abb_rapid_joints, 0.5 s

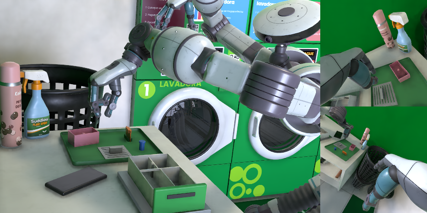R joints 149 56 -62 120 101 -96 44, 555 -162 333, -1 0 -100, 90 43 -1, 119, tips 21 -14 152, 30 130 154, 6 130 155. L joints -24 119 74 111 68 -90 83, 759 356 135, 3 2 -100, -81 -58 -4, 2, tips 22 -41 152, 24 -72 154, 8 -55 92. Torso joints 280. Camera 562 1647 550, 2 -96 -28, -100 -4 7
T_ROB_R: MoveAbsJ [149.3,55.7,-62.4,120.4,100.9,-95.5,44.2], vmax, fine, tool0;
T_ROB_R: g_MoveTo 119.0;
T_ROB_R: Set_thumb [21.3,-13.6,151.9];
T_ROB_R: Set_index [29.9,129.6,153.6];
T_ROB_R: Set_middle [5.8,130.3,154.5];
T_ROB_L: MoveAbsJ [-23.6,119.2,73.9,111.4,68.3,-90.2,83.3], vmax, fine, tool0;
T_ROB_L: g_MoveTo 1.9;
T_ROB_L: Set_thumb [21.5,-40.8,152.3];
T_ROB_L: Set_index [24.4,-71.8,153.8];
T_ROB_L: Set_middle [8.3,-54.6,92.4];
Set_torso [279.6];

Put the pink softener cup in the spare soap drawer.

T_ROB_R: MoveAbsJ [149.2,55.7,-62.4,120.5,100.8,-95.4,44.3], vmax, fine, tool0;
T_ROB_R: Set_thumb [21.2,-13.5,151.9];
T_ROB_R: Set_index [30.0,129.5,153.6];
T_ROB_L: MoveAbsJ [-29.5,129.1,72.9,104.7,64.8,-90.7,94.1], vmax, fine, tool0;
T_ROB_L: g_MoveTo 4.8;
T_ROB_L: Set_thumb [21.0,-40.1,153.5];
T_ROB_L: Set_index [23.1,-76.6,154.8];
T_ROB_L: Set_middle [8.5,-54.5,92.6];
Set_torso [281.4];
